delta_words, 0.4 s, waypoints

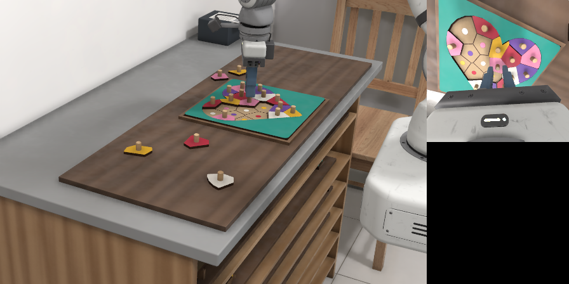R 107 565 1448, 0 100 1, 0 -1 100, 20. Camera 617, 2 44 90, 100 -4 0

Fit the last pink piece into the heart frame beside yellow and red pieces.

R left 11 up 14 away 30 cw 23
